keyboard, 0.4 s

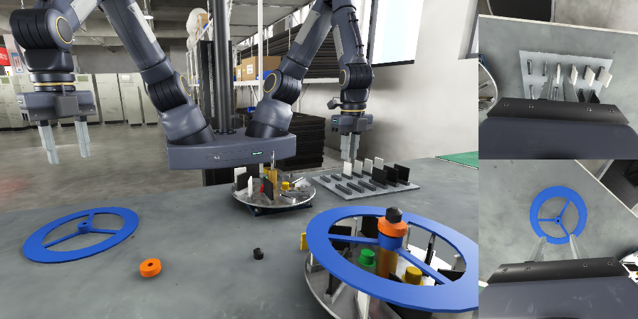R -340 123 499, 0 100 0, 59 0 80, 46. L 324 214 759, 0 100 0, 96 0 28, 19. Base. Camera 296, -1 28 96, 100 3 0

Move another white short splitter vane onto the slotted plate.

L> f23
